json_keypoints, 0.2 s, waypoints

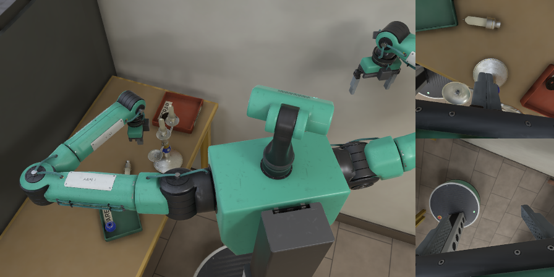R 354 -415 1231, 0 0 -100, 0 -100 0, 110. L 449 363 1000, 1 1 -100, 99 -16 1, 0. Base. Camera -460 257 2207, 58 -9 -81, -17 -98 -1
{"right": {"points": [354.1, -415.3, 1351.3, 354.0, -350.2, 1231.3, 353.9, -480.2, 1231.2]}, "left": {"points": [448.2, 362.1, 1119.6, 459.3, 361.4, 999.7, 439.6, 364.5, 999.5]}, "base": [0.0, 0.0, 0.000]}

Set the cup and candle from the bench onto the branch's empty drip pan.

{"right": {"points": [353.6, -415.1, 1351.4, 353.5, -350.0, 1231.5, 353.5, -480.0, 1231.4]}, "left": {"points": [437.3, 369.8, 1095.0, 471.5, 369.6, 976.1, 416.5, 393.6, 975.4]}, "base": [0.3, 0.0, -0.001]}
